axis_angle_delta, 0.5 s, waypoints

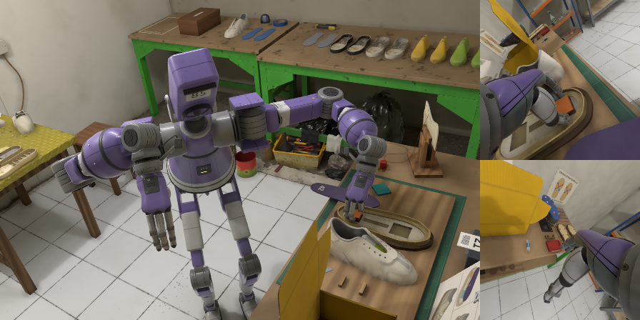R 568 -127 338, 0 0 -100, 100 0 0, 96, tips 15 -12 123, 21 106 124, 4 106 125, -13 107 122. L 371 443 47, 0 0 -100, -72 70 0, 35, tips 15 -21 124, 23 -72 125, 6 -72 125, -10 -42 58. Base. Camera 1362 -45 1032, -82 11 -57, 21 97 -11

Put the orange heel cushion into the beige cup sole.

right position: 0.0 0.0 0.0
left position: 0.0 0.0 -0.3; gripper: 2.1; thumb: 0.0 -0.5 -0.1; index: 0.0 0.3 -0.1; middle: 0.0 0.2 0.0; ring: 0.0 0.1 0.1
base: 0.0 0.0 0.0
